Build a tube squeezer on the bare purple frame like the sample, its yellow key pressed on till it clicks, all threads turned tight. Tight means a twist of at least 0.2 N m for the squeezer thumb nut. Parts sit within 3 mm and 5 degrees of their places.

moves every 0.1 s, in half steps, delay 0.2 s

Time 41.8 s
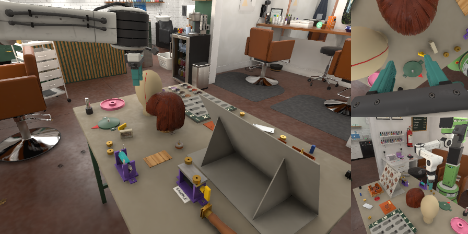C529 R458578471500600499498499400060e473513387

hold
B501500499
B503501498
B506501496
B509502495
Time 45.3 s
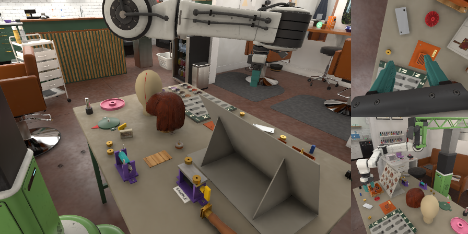C529 R590578471499600500458500409060e568513388

B518503489
B516503490
R498498500500500498500 B513503492
R500500500 B510502494
B507501495
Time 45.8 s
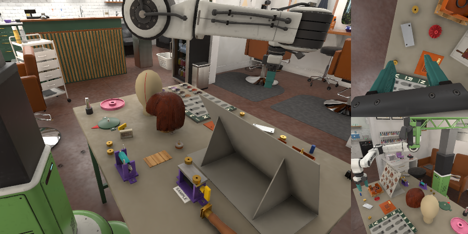C529 R604578468500600500454500411060e579513386

B504501497
hold
hold
hold
hold
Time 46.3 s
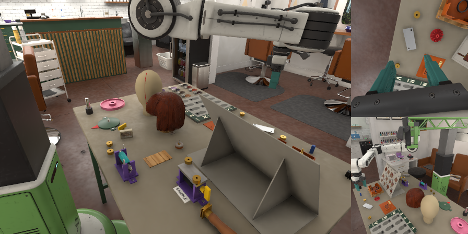C529 R608578467500600500453500412060e583513385

R500502500
R500522500
R498546500
R498576502
R500598502e493550511
R500610502
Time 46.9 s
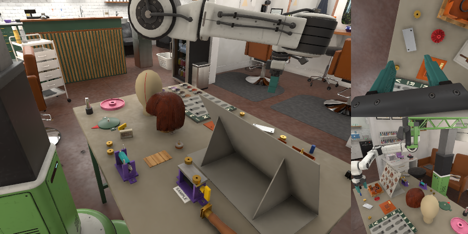C529 R608583467500600500453500412060e582516385

R498608502
R498598502500498500500
R500586500e486544515
R500566500e490532515
R498546500e493524511
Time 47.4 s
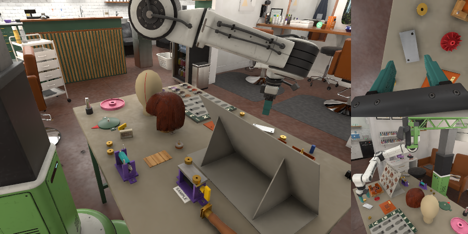C529 R608611467500600500453499412060e579531389

R500524500e496512504
hold
hold
hold
hold
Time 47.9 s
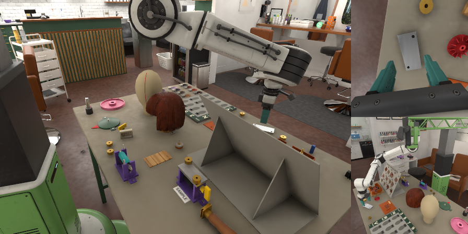C529 R607622468500600500453500412060e577536391

R500518496
R501538494500498500500
R501548494
R500544496
R500536498
R500528500
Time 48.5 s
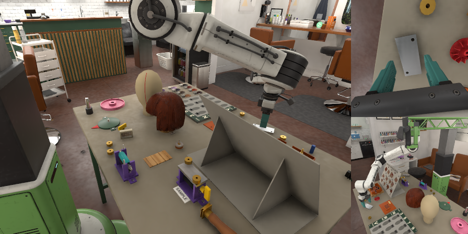C529 R608628467500600500454500411060e576540392

R500514500
R500504498
hold
hold
R500498500502500500460
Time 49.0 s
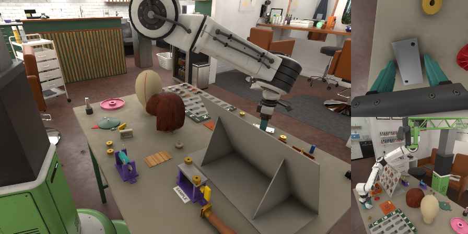C529 R608635466500600500454500411060e575543394

R500498500502500500460
R500500500500500500460
R498500500500500500460
R498500500500500500460
R500498500500500500490
R500496500500500500490
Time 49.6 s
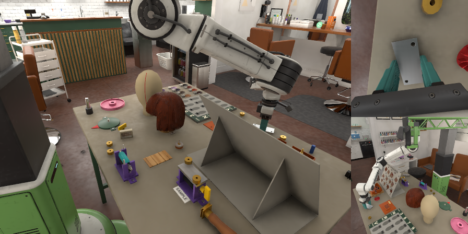C529 R608635466500600500454500411045e574544393

R500478500500500500490
R500456500e511472489
R500428500e518456482
R500406500e521448478
R500394500e519446476
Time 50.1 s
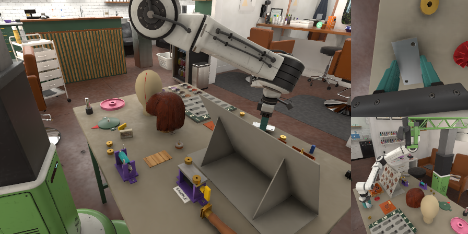C529 R608630466500600500454500411043e576541392

R500390500e516444480
R500392500e514444481
R500392498e514442485
R498392500e511440487
R500392500e509440491
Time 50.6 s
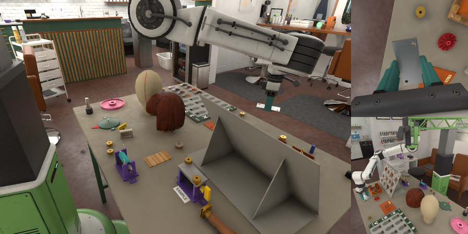C529 R608603466500600501454501411043e580526386

R500392500e507442493
R500394500e505438492
R500396500
R500402500
R498426500
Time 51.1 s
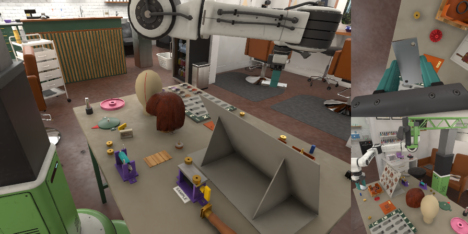C529 R608575466500600501454501411043e583510383

R500452500
R500476500
hold
hold
hold
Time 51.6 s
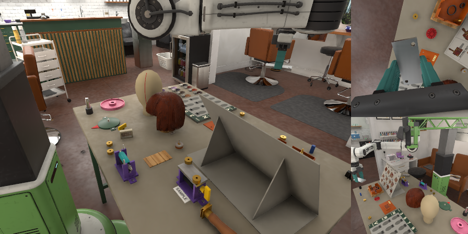C529 R608558466500600500454500411043e583502383

B498500499
B493500495
B485500490
B476500486
B468500481
B462500476
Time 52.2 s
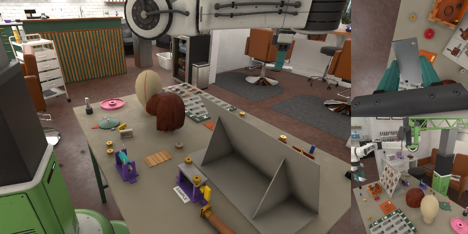C529 R606558462500600500453500412043e580502380

B455500472
B449500469
B444501465
B439501462
B435501460
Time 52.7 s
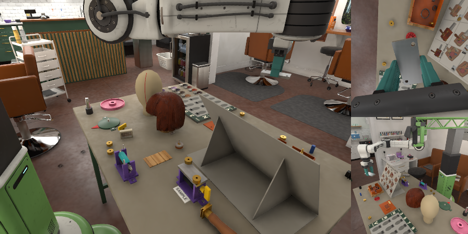C529 R592558437500600500445500417043e558502357

B433502459
B431502457
B431501457
B431501457
B432502458
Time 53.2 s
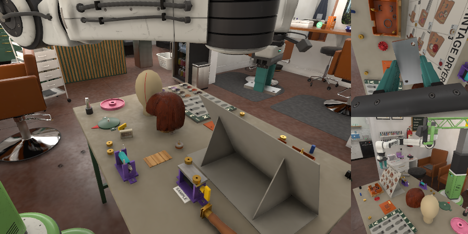C529 R566558400500600500432500426043e520502326

B434502459
B437501461
B441501463
B446501466
B452500470
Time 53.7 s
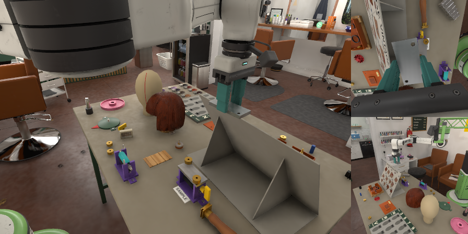C529 R533558366500600500421500438043e476502301

B459500475
B465500479
B472500483
B480500487
B489500493
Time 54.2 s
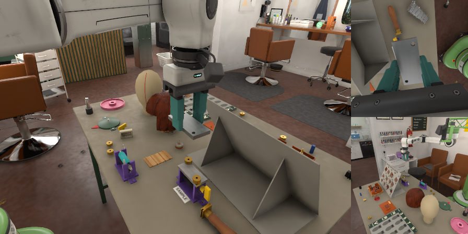C529 R508558346500600500415500447043e444502288

hold
hold
hold
hold
hold
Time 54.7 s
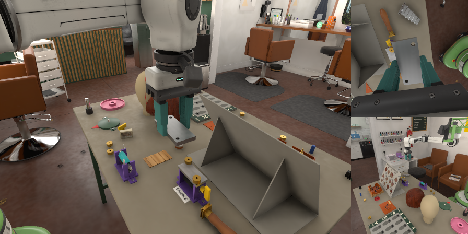C529 R502558342500600500414500449043e437502286

R486510515
R470524533500498500500
R452542553
R438552566500498500500
R431558575e509528513
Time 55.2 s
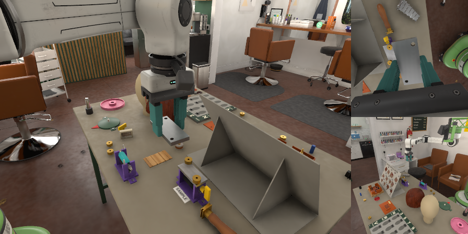C529 R499560346500600500414500449043e437503286

R431558577500496500500
R431558575
R433558575
R431558575500498500500
R431558575500496500500
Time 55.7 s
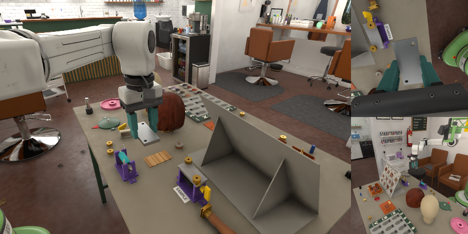C529 R481575365500600500415500447043e439512290

R431558575e519538546
R435558573500498500500
R445562562
R456566547500498502500
R471564529
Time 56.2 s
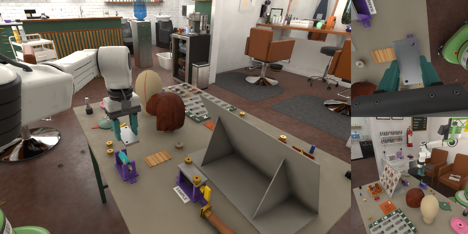C529 R462593387500600500417500445043e444524302

R484560516502498500500
R493550507
R498538502
R500520500
hold
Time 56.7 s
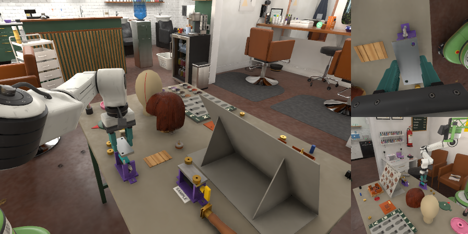C529 R456609392500600500417500444043e444535308

hold
R500498498
hold
hold
R500504500498500498500
R500510500
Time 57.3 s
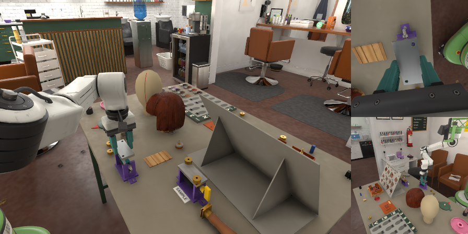C529 R456611392500600500417500444043e443537309

R500512500
R500512500
R500514500e502500504
R500518500
R500518500
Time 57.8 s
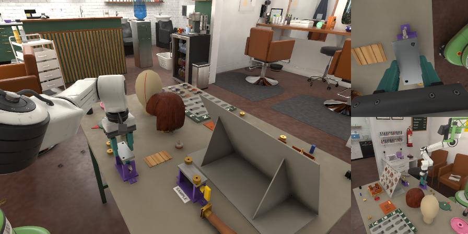C529 R457613392501600499417500444043e443538309

R498516500
R498510500
hold
hold
R500502500500500500511
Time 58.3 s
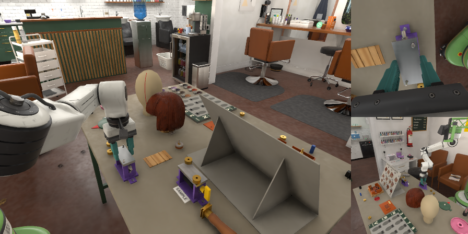C529 R456618392501600500417500444043e443539310

hold
hold
hold
hold
hold
R498488500
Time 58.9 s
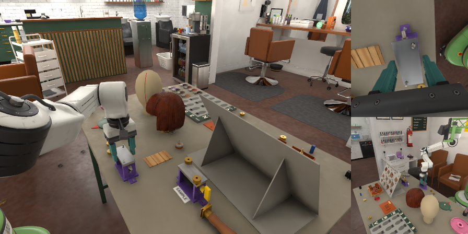C529 R457618392500600500417500444054e442540310

R498468502500498500500
R493456509500488500500
R479456522498474500500
R466468536498456500500
R452484551500438502500
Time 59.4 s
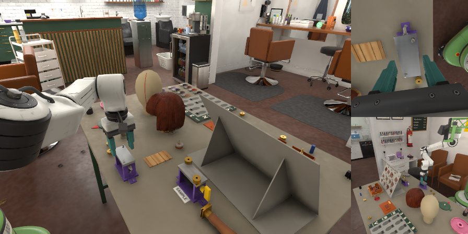C529 R455611394501600500421500439054e444537310

R445496562500424502500e525480561
R438500570500414500500e526478575
R440508566500416500500e520484577
R450522555500424500500e513494568
R466538538500436500500
